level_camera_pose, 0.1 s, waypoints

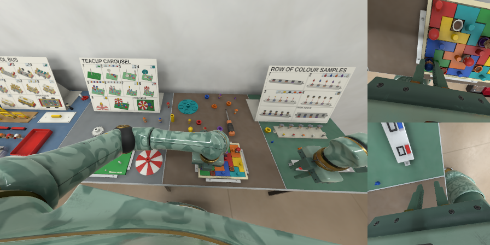R 446 506 134, 0 100 0, -2 0 -100, 26. L 86 543 170, -2 100 0, 99 2 -11, 19. Base. Camera 584, 0 80 60, 100 0 0
R612626284500600500498500400026 L521636293498600500599502489019 B500500500

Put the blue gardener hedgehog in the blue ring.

L521636293499600500599501490029
